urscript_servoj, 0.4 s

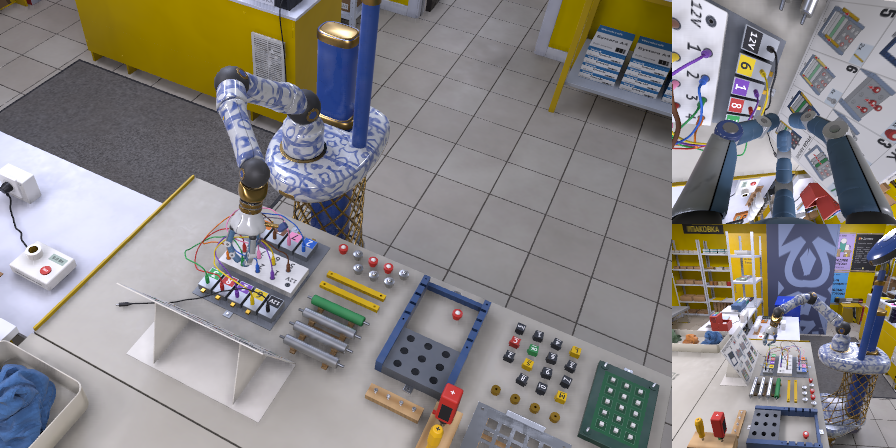R joints 24 50 70 87 -63 63 61, 629 158 1056, 34 3 -94, 94 -11 33, 14, tips 0 -15 146, 13 7 147, -13 7 146. Torso joints 574. Base. Camera 1518 870 2382, -62 -31 -72, -49 87 4
servoj([0.4216, 0.8689, 1.2136, 1.5106, -1.0948, 1.1037, 1.0622])
rq_move(230)
set_thumb([0.000, -0.015, 0.146])
set_index([0.013, 0.007, 0.147])
set_middle([-0.013, 0.007, 0.146])
set_torso([0.574])
set_base([0.000, 0.000, 0.0000])

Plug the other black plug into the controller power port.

servoj([0.6479, 0.9146, 1.2692, 1.5864, -1.2668, 1.0313, 0.3192])
rq_move(231)
set_base([0.000, 0.000, 0.0001])
